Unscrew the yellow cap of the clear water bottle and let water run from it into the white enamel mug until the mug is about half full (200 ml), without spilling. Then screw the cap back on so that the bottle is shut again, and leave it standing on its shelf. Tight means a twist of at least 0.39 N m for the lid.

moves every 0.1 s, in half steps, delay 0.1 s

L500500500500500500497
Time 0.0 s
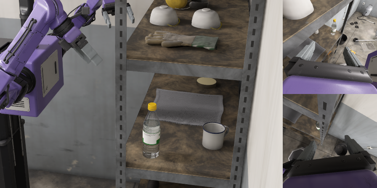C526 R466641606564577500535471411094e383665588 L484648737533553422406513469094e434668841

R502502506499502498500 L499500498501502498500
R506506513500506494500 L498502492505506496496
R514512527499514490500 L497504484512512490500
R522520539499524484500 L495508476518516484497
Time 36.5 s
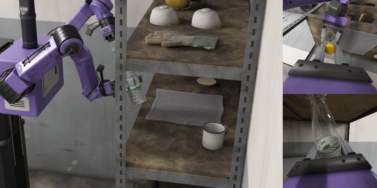C526 R502691685587462469460481410059e437641659 L485671696537586465534523591046e453637797

hold
L499498502500500500507
L493490506500500500500
R500500500 L488478510500500500507
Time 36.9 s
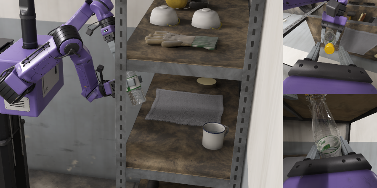C526 R502691684588462471462480410059e437641658 L485671696537586465535522591060e453637797

R508502491502504501500 L480456516
R519508480505510503500 L473438522500500500504
R534518459510518505500 L469426528
R539528441515524508500 L469428530500500500500
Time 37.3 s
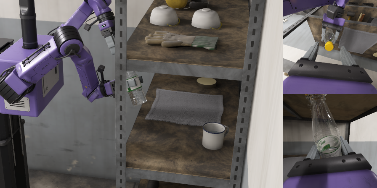C526 R503692683587463468460481410059e438642657 L482665699537586465535522591071e450636799

R537536420520530511500 L474440524
R529542408524532512500 L480458516
R521544400524534512500 L490476507
R518546397524534512500
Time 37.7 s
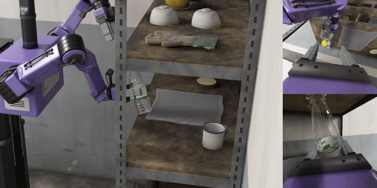C526 R509696673584471454448487415059e442648649 L477655703537586465535522591071e446633801

R516544397522534512500
R516546399522534512500
R515544402524534512500
R515544402524534510500 L498500501
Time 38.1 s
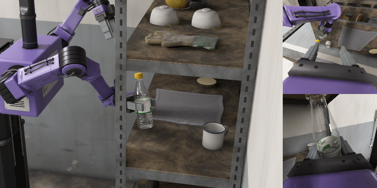C526 R513705653572486432431495428059e444654638 L477653703537586465535522591071e445633801

R515544402524534510500
R514546404522534510500
R513544411520530511500
R513542423517524510500
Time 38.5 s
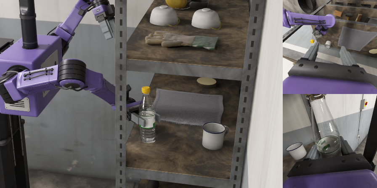C526 R515714636556501417417499444059e444662628 L477653703537586465535522591071e445633801

R509538445512516507500
R505532467507510502500
R502522487502504501500
R501512498
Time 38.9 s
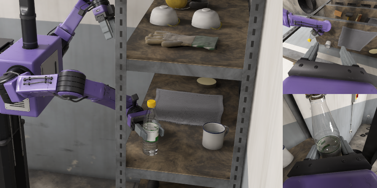C526 R517721624545511412411499454059e443669623 L477653703537586465535522591071e445633801

R500506500
hold
hold
hold
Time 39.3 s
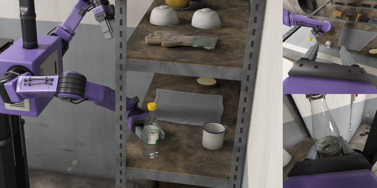C526 R517723624545511411411500455059e444670623 L477653703537586465535522591071e445633801

R500500500500502500535
hold
hold
hold
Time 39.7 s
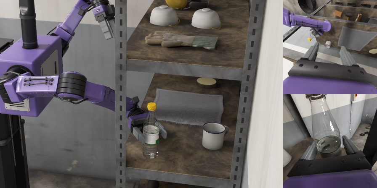C526 R517723624544511411410500455094e444670623 L477653703537586465535522591071e445633801

R499500502
R495496510
R490492522
R479484542
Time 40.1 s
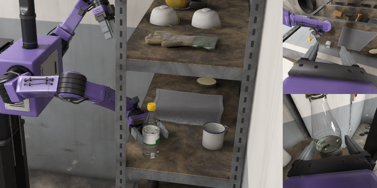C526 R517723624544511411410500456094e444670623 L477653703537586465535522591071e445633801

R471478558
R463466573
R459456581
R456448586
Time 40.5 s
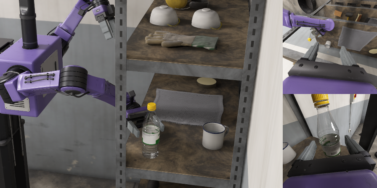C526 R514720631544511411411500455094e445665628 L477653703537586465535522591071e445633801

R458444583e494438564
R464452569e489442562
R475464549e488452551 Le494496502
R487480527e493472531
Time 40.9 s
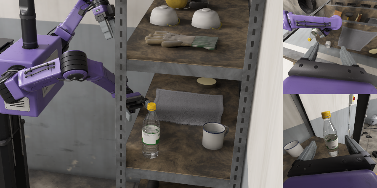C526 R506710647545511411411500455094e444655639 L477653703537586465535522591071e445633801

Re496486514
hold
R499502498
hold
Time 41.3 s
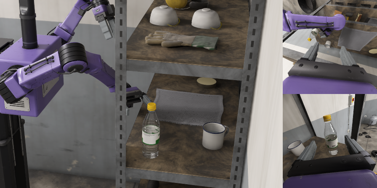C526 R504708651544511411410500455094e443652643 L476653704537586465535522591071e445632802

hold
hold
hold
hold
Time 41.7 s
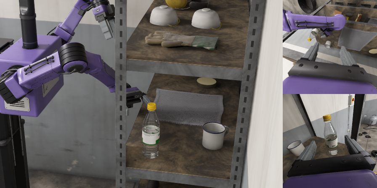C526 R504708651544511411410500456094e443652643 L476653704537586465535522591071e445632801

hold
hold
hold
hold
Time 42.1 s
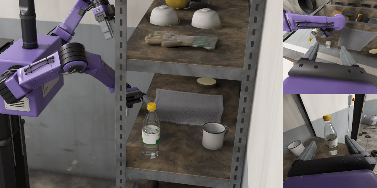C526 R504708651544511411410500456094e443652643 L477653703537586465535522591071e445632801

hold
hold
hold
hold
